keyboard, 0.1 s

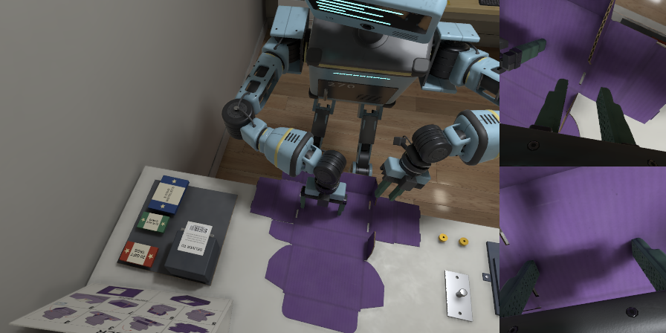R 153 977 481, -2 100 -8, 97 0 -25, 104. L 323 877 466, -31 94 -14, 95 29 -13, 33. Base. Camera 1812, -6 83 55, 100 7 0

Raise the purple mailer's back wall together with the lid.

L> a1 r2 s1 k2 e1 l2 z7
